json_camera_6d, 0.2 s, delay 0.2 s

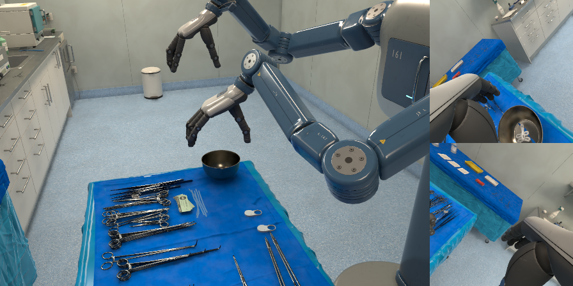R -72 -286 1376, 3 90 43, -97 13 -19, 136, tips 21 -15 175, 30 148 177, 6 149 178, -18 150 173, -40 147 146. L 17 -13 1232, 4 90 42, 100 0 -9, 136, tips 21 23 171, 30 -156 173, 6 -157 174, -18 -157 169, -40 -154 141. Camera 655, -3 -90 -43
{"right": {"position": [-0.072, -0.286, 1.376], "rotation": [0.224, 0.410, -0.884, -0.974, 0.125, -0.188], "gripper": 0.136, "thumb": [0.021, -0.015, 0.175], "index": [0.030, 0.148, 0.177], "middle": [0.006, 0.149, 0.178], "ring": [-0.018, 0.150, 0.173], "little": [-0.040, 0.147, 0.146]}, "left": {"position": [0.017, -0.013, 1.232], "rotation": [0.079, -0.427, 0.901, 0.996, -0.001, -0.088], "gripper": 0.136, "thumb": [0.021, 0.023, 0.171], "index": [0.030, -0.156, 0.173], "middle": [0.006, -0.157, 0.174], "ring": [-0.018, -0.157, 0.169], "little": [-0.040, -0.154, 0.141]}}

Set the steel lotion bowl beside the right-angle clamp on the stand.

{"right": {"position": [-0.071, -0.285, 1.375], "rotation": [0.224, 0.410, -0.884, -0.974, 0.124, -0.189], "gripper": 0.136, "thumb": [0.021, -0.015, 0.175], "index": [0.030, 0.148, 0.177], "middle": [0.006, 0.149, 0.178], "ring": [-0.018, 0.150, 0.173], "little": [-0.040, 0.147, 0.146]}, "left": {"position": [0.018, -0.007, 1.243], "rotation": [0.078, -0.434, 0.897, 0.996, 0.003, -0.085], "gripper": 0.136, "thumb": [0.021, 0.023, 0.171], "index": [0.031, -0.156, 0.173], "middle": [0.006, -0.156, 0.174], "ring": [-0.018, -0.157, 0.168], "little": [-0.040, -0.155, 0.141]}}
